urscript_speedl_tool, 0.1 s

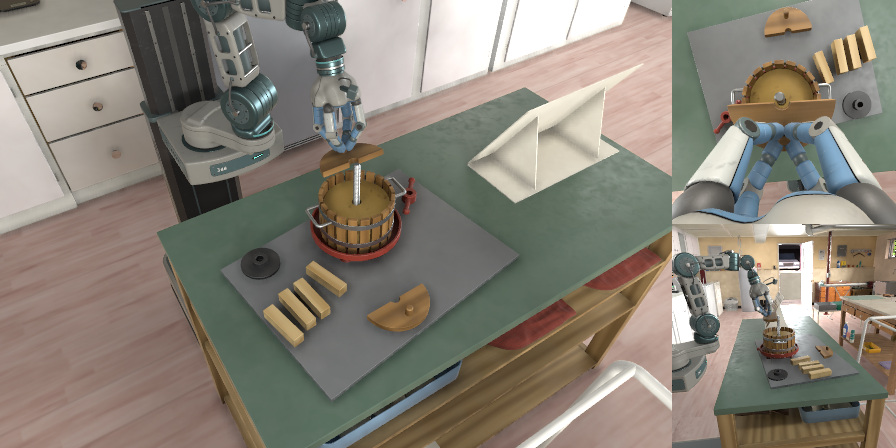R 7 719 959, 15 95 -28, -92 23 30, 8, tips 0 -12 157, 13 0 157, 0 15 157, -15 0 157. Base. Camera 1832, -1 71 70, 100 1 0

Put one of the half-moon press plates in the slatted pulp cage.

speedl(in_tool([-0.037, 0.021, 0.124, -0.26, -0.02, 0.06]), a=5)
rq_move(255)
set_thumb([0.000, 0.000, 0.000])
set_index([0.000, 0.000, 0.000])
set_middle([-0.010, -0.002, -0.010])
set_ring([0.000, 0.000, 0.000])
set_base([0.000, 0.000, 0.00])
